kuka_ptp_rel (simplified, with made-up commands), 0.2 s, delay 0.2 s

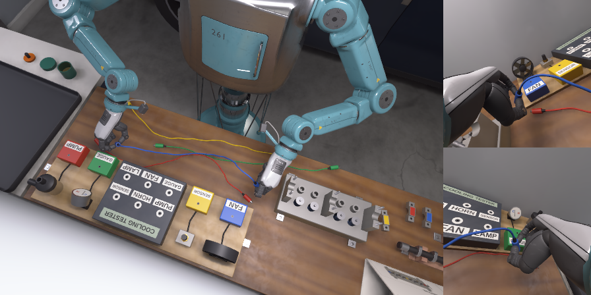R joints 55 57 -77 118 19 -73 102, 482 -253 94, 15 16 -97, 89 -46 6, 4, tips 18 33 106, 18 59 108, 6 45 63. L joints 11 48 -34 125 4 -56 65, 455 214 96, 28 -21 -94, -96 -8 -27, 3, tips 18 -33 106, 18 -59 108, 6 -44 63. Torso joints 366. Base. Camera 716 159 927, -38 -11 -92, -35 94 4

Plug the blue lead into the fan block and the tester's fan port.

R: PTP_REL {A1 -2.38, A2 -1.69, A3 1.83, A4 -1.09, A5 -3.86, A6 3.85, A7 5.54}
R: GRIP(0.0)
L: PTP_REL {A1 0.08, A2 -2.72, A3 2.49, A4 -3.25, A5 1.58, A6 2.90, A7 3.55}
L: GRIP(0.0)
